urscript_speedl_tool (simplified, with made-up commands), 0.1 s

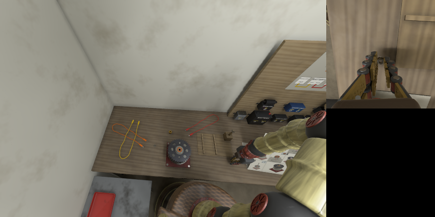R 469 929 210, 0 100 -1, -2 1 100, 13. Base. Camera 976, 0 82 57, 100 0 0

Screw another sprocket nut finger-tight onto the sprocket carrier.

speedl(in_tool([0.231, 0.028, -0.133, 0.01, -0.01, -1.05]), a=5)
rq_move(255)
set_base([0.000, 0.000, 0.00])
